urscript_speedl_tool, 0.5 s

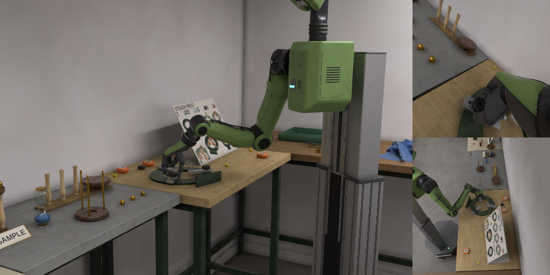R -129 497 1875, 0 100 0, -97 0 24, 18, tips 14 24 125, 15 69 125, 6 45 69, -10 42 61. Base. Camera 537, 0 18 98, 100 -1 0

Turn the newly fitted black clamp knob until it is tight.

speedl(in_tool([0.000, 0.000, 0.000, 0.00, 0.00, 0.00]), a=5)
rq_move(215)
set_thumb([-0.038, 0.009, 0.001])
set_index([0.036, -0.008, 0.001])
set_middle([0.000, 0.000, 0.000])
set_ring([0.000, 0.000, 0.000])
set_base([0.000, 0.000, 0.000])
